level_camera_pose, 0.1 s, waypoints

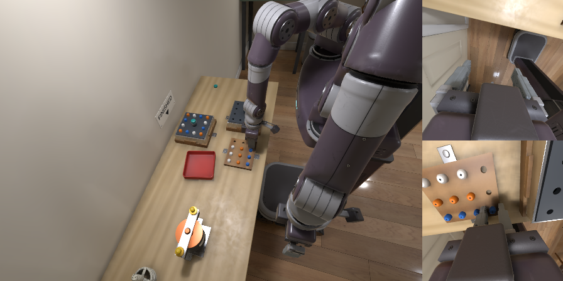R 90 774 539, -1 100 0, 29 0 96, 27. L 128 555 122, -1 100 -1, 28 1 96, 94. Base. Camera 800, -10 80 59, 99 12 0
R522693385499600500529500596027 L532639280499600499528501596094 B500500500

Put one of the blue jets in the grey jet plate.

R522693385500600499530501596000 L532639281500600500528500596094
